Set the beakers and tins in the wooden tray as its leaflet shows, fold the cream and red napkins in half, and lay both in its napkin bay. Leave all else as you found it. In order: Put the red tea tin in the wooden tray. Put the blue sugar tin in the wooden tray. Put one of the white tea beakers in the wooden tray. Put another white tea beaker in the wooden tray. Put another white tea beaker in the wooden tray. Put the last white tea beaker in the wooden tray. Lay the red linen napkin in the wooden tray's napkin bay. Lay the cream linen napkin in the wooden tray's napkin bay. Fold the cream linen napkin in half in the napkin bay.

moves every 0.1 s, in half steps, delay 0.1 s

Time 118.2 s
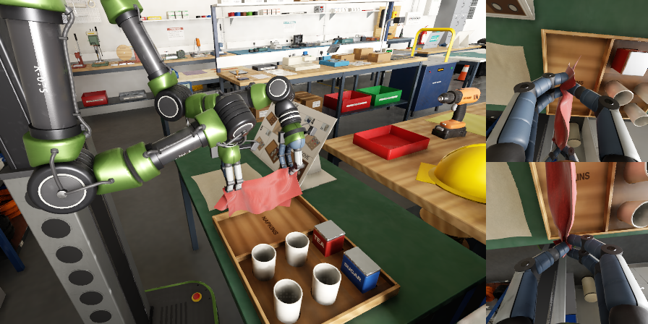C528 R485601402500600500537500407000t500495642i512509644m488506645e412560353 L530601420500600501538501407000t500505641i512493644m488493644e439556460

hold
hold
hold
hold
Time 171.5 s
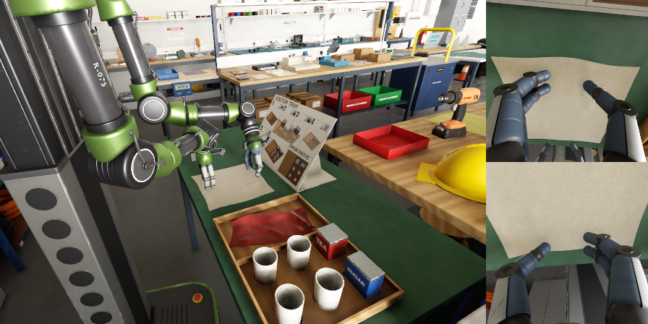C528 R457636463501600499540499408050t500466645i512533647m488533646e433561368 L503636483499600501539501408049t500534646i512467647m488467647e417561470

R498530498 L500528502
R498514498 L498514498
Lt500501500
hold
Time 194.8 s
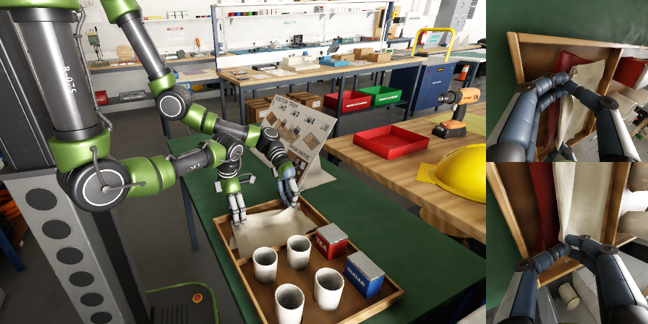C528 R488634404518588456534452419000t500495641i512506644m488506644e424561353 L532634422519588456534452419000t500504641i512494644m488495644e437557465

R497500505507500503500 L495500505507500503500
R497500505507500503500 L495500505507500503500
R495500505507500503500t500515492 L495500505507500503500
R495500503507500503500t500508496i500493497m500494497 Lt500492496i500508496m500507496
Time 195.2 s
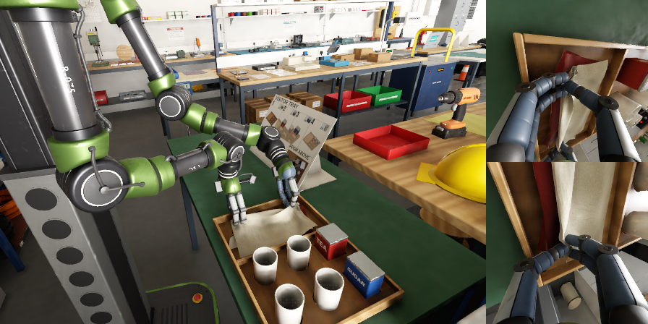C528 R487635405517590459535456417000t500495641i512506644m488506644e424561353 L532635423517590459535456417000t500504641i512494644m488495644e437557465

R496498503t500495501i500505500m500505501 L496500503504500501500t500506501i500496500m500495500
R498498502504500501500t500485504i500513502m500513503 L498500502504500501500t500516504i500487502m500486502
R498498502504500501500t500483504i500515502m500514503 L498498502504500501500t500518504i500486502m500484502
R498498502504500501500t500488503i500511502 L498498502504500501500m500488502
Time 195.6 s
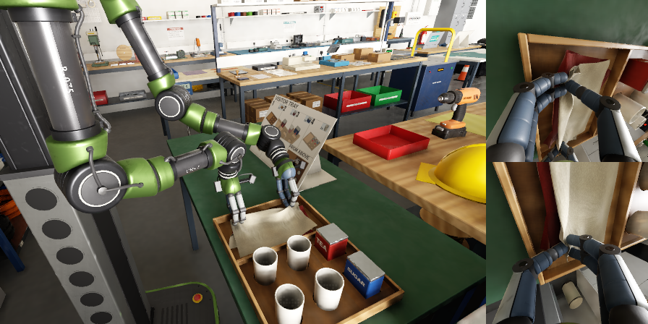C528 R487635406516591462535459416003t500490643i512510644m488510645e424561353 L531635424516591462535459416002t500509642i512490645m488491645e437557465

R498500500504500501500i500505501m500505501 L496498501504500501500t500505501i500495501m500495501
R496500501504500501500t500499500 L496500501505500503500
R496500501504500501500 L496498501505500503500
R496498503504500501500 L496498503504500501500
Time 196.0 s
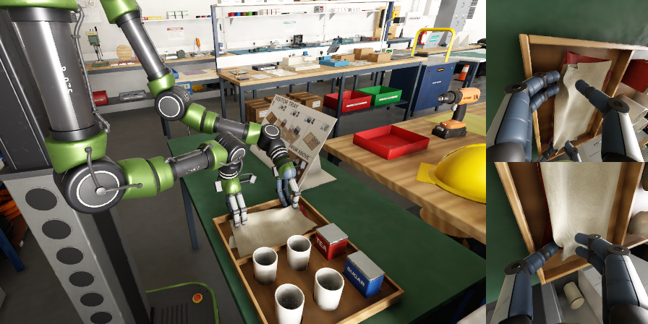C528 R487635406515592464536461415024t500478645i512520646m488520647e423561352 L531635424515592464536461415024t500521645i512481646m488481646e437557465

R498498502504500501500 L496498503504500501500
R498498502505500503500 L496498503504500501500
R498498502505500503500 L498498502504500501500
R496496503507500503500 L497498505507500503500
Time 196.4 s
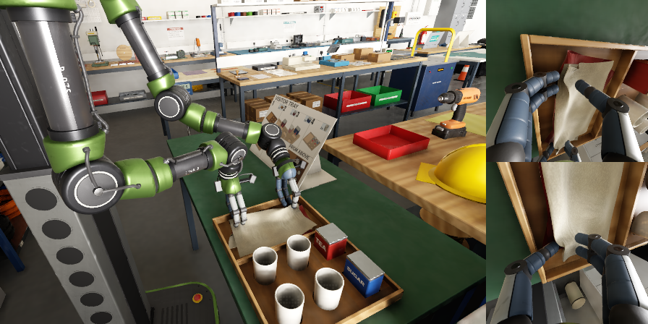C528 R487635406514593467536464414024t500479645i512520646m488520647e423561352 L531635425514593467536464414024t500521645i512480647m488480647e437557465

R495494505507500503500 L497496505507500503500
R495494507509500502500 L495492507509500502500
R494492509509500502500 L494490509509500502500
R494488509509500504500 L494488511511500504500
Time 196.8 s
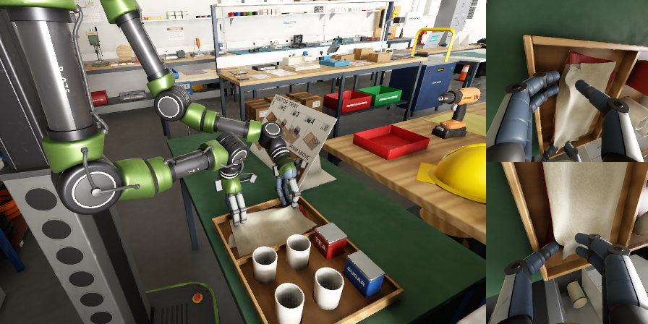C528 R486634407512595471537468413024t500479645i512520646m488520647e422561352 L531634426513595471537468413024t500521645i512480647m488480647e436557465

R494482511509500504500 L494484511511500504500
R493466514511500506500 L493466514511500506500
R487446519513500506500t500496500i500505500m500505500 L487444519513500506500t500504500i500496500m500495500
R476426533518500507500t500490500i500510500m500510500 L478426533516500507500t500510500i500490500m500489500
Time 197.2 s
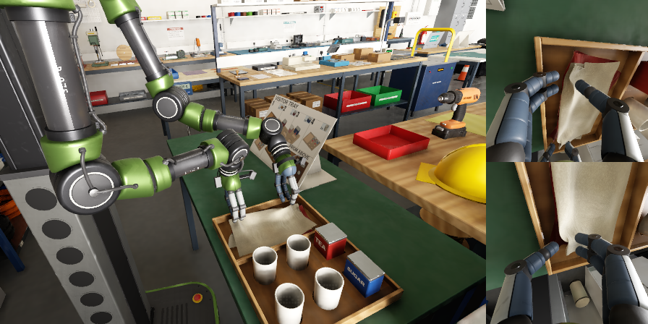C528 R485631409510597476538474411024t500479645i512520646m488520647e421561352 L530632428510597477537474411024t500521645i512480647m488480647e435558464

R465416550520500508500 L465416550520500508500
R454412566524500509500 L454410564525500511500
R447412574527500511500i500503500 L445412574527500511500
R450424565522500510500 L450424567525500511500t500501500
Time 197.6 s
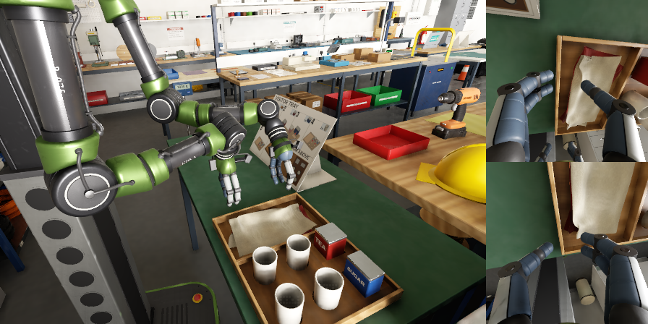C528 R479616419505599489539489408043t500469645i512530646m488530647e420561350 L524616437505599489538488408044t500531645i512470647m488470647e427560466

R461442551518500509500 L460442553518500509500
R475466529511500506500 L476466531511500506500
R489484514 L489484514
L496494503502500502500
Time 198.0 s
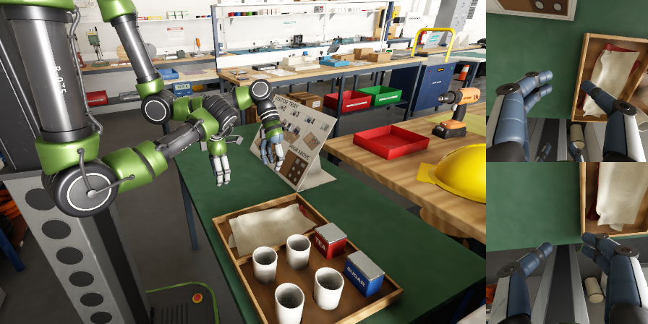C528 R473607427500600499539499408044t500469645i512530646m488530647e421561349 L518607445501600499539499408045t500531645i512470647m488469647e425560466

hold
hold
hold
hold
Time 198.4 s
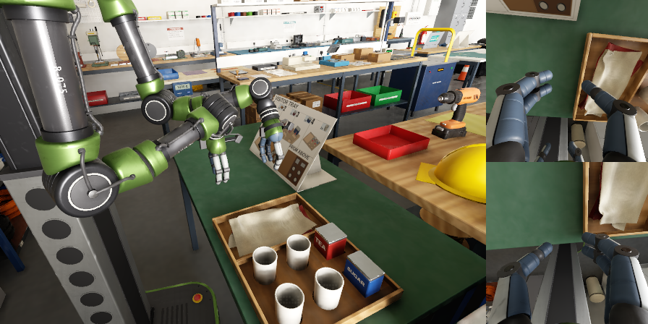C528 R473606428500600500539500408044t500469645i512530646m488530647e421561349 L518607446500600500539500408045t500531645i512470647m488469647e425560466

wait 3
R504508481492496500500t500508500i500492500m500491500
R511516461484492501500t500512500i500488500m500488500
R520528437474488501500t500506500i500495500m500496499
R525536422467486500500t500507498i500494499m500494498
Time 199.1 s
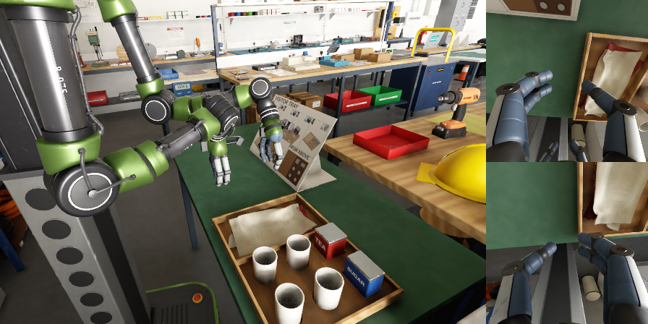C528 R474608423499600494541495409028t500477645i512523647m488522647e421561350 L518607446500600500539500408045t500531645i512470647m488469647e425560466

R529542411461486500500t500503500i500497500m500497500
R530542406459486500500t500506498i500494499m500494499
R530542404459486498500t500514495i500489497m500488497
R530542404460486496500t500501500i500498500m500498500
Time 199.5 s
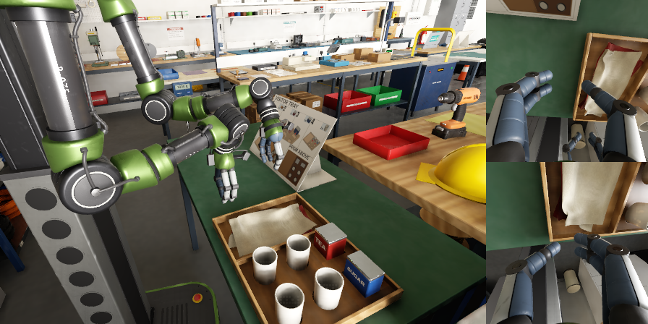C528 R480615408500596473549476416018t500482644i512518646m488517646e422561352 L518607446500600500539500408045t500531645i512470647m488469647e425560466

R527546409462488495500t500507498i500494498m500494498
R524548416466490494500t500493504i500504502m500505502
R517550433475492495500
R509552451483494497500i500505502
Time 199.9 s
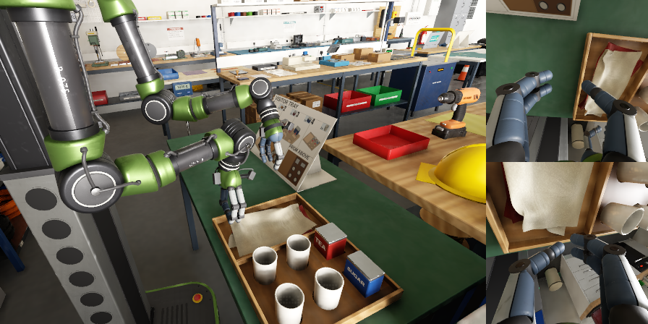C528 R485624390506587452554457428014t500484645i512516646m488515646e422561353 L518607446500600500539500408045t500531645i512470647m488469647e425560466

R502554467
R499556476496500499500
R499548484t500499500m500501500
R498538490500500498500
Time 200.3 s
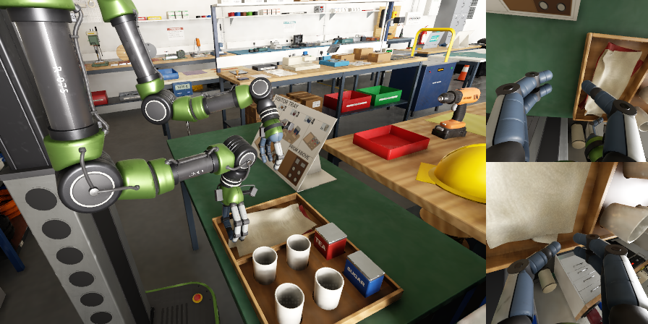C528 R486634385507585448554453430019t500481646i512518647m488517646e422561353 L518607446500600500539500408045t500531645i512470647m488469647e425560466

R499524494
R500514492
R502506489
R503504483
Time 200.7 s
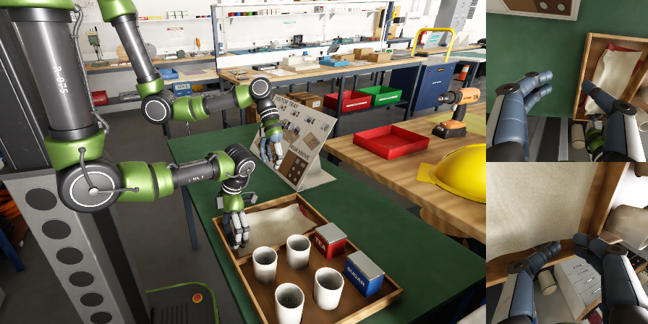C528 R486637384507585448554453430019t500482645i512518647m488518646e422561354 L518607446500600500539500408045t500531645i512470647m488469647e425560466

R504502481
R506502478
R506500478t500497501
R506500478
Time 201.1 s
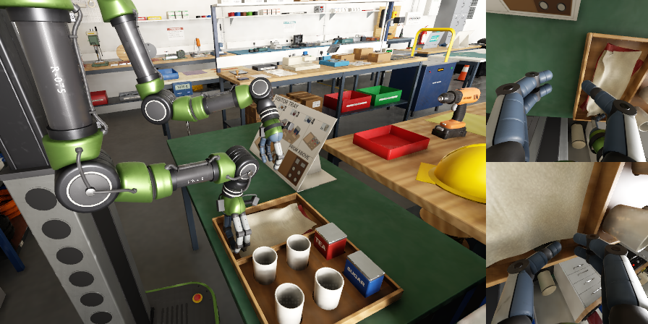C528 R487637382507585449554453430018t500483645i512518647m488518646e421561354 L518607446500600500539500408045t500531645i512470647m488469647e425560466

R503500483t500496501
hold
hold
R498502498
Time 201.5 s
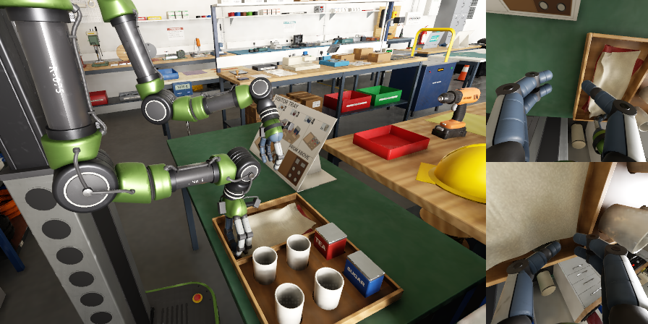C528 R488637379507585448554453430019t500482645i512518647m488518646e421561354 L518607446500600500539500408045t500531645i512470647m488469647e425560466

Rt500496501
R498500498t500501501i500497500m500497500
R500486500t500505499i500495499m500496499
R500472502502502502500t500502500i500497500m500497500
R502466512511504502500t500507497i500494498m500495498
R504474522521506504500t500499500i500501500m500501500
R506480531531508504500t500498501m500501501
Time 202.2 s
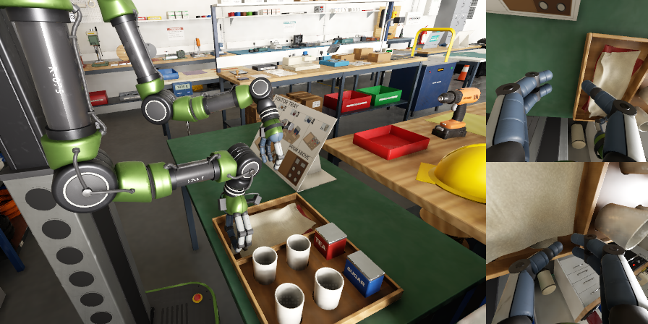C528 R488634380506586450554455429011t500485644i512514646m488514646e420561354 L518607446500600500539500408045t500531645i512470647m488469647e425560466

R507484537538512505500t500497502
R508482541542514504500i500501501
R506484542541516502500
R506482542543516500500
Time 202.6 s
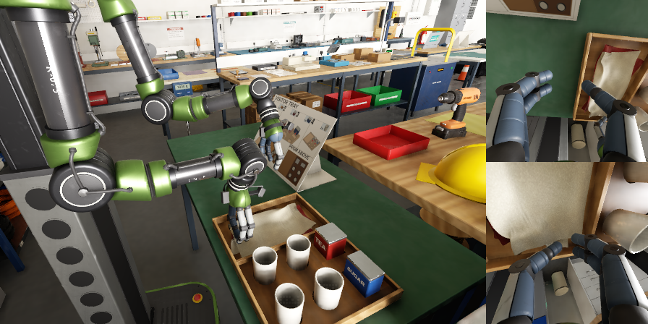C528 R490631386501595468550472418014t500484645i512515646m488515647e420561354 L518607446500600500539500408045t500531645i512470647m488469647e425560466

R506486542541516500500
R505492538536514499500
R506500531528512498500
R502514522518508498500
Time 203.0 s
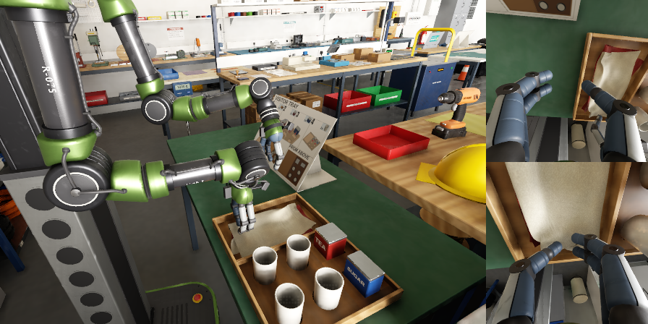C528 R491629394499600492542493410014t500484646i512515647m488515647e418561355 L518607446500600500539500408045t500531645i512470647m488469647e425560466

R499526516
R497530515
R497526515
R495516515
